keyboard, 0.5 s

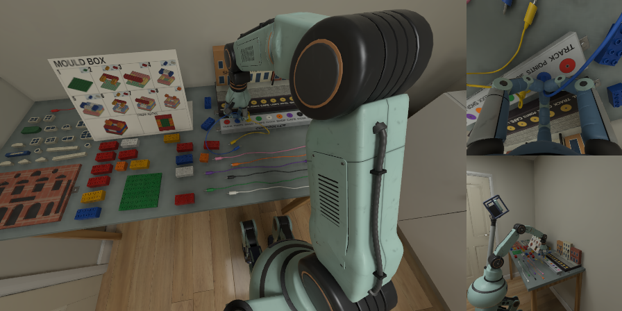R 18 499 478, 0 100 1, -59 0 81, 1, tips 0 -8 132, 6 4 133, -9 6 133. Base. Camera 553, 0 87 50, 100 0 0

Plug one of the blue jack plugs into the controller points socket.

> r14 z6 thumb 0 2 -2 index -3 -2 -3 middle 2 -2 -3
